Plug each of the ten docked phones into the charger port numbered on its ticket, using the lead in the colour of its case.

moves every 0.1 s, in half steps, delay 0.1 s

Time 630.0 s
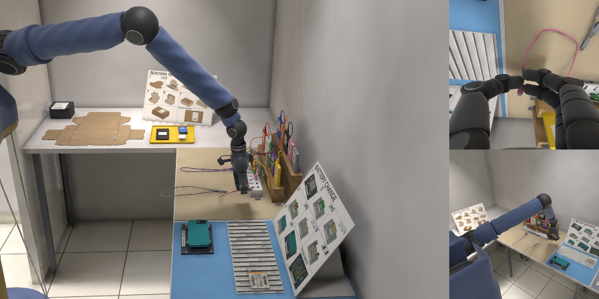C525 R527730656514599503482500598000t500488659i515506659m485510660e435566629

R509466531489424480500
R509466529487426479500
R508466531484426477500
R508466531480426478500
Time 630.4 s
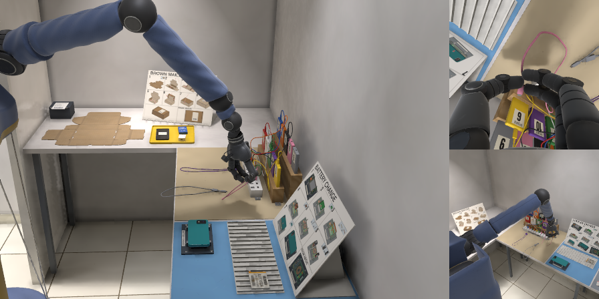C525 R530723663526596506432514572000t500488659i515505659m485510661e434558632

R509466531480428476500t500507495i500496498m500492496
R511466530477430473500
R513468530474432471500
R515468529472432470500
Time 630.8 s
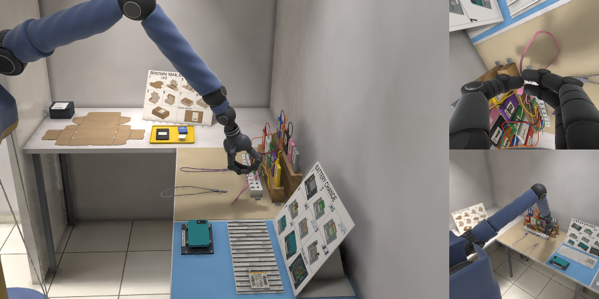C525 R533716670539592509410536523000t500488659i515504659m485510661e432549638

R517466529472434468500
R520468530467436467500
R522468530464440463500e510504533
R524470529462442462500
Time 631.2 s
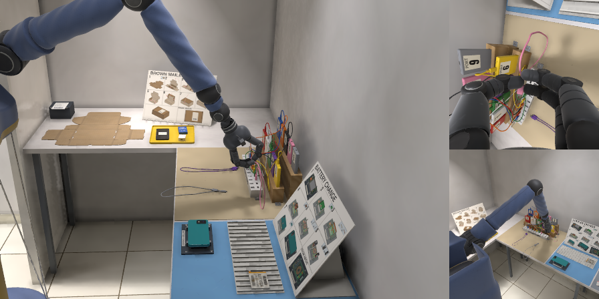C525 R537710676553584512420554475000t500488659i515504659m485510661e432544647

R528468530461444460500
R530470532459448457500
R532470529456454455500
R535468533455458451500
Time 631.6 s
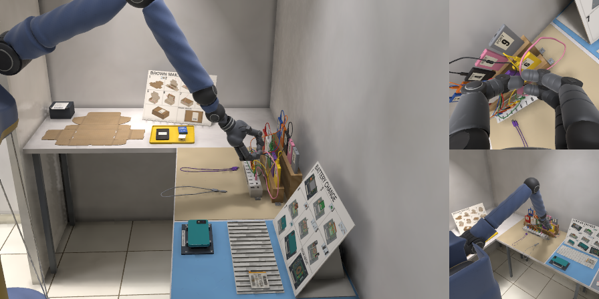C525 R545702684571568516463556426000t500488659i515504659m485510661e433543655

R539464534452462448500
R542464537452466446500
R545462541453472443500
R552462543455480441500t500505497i500499499m500494497
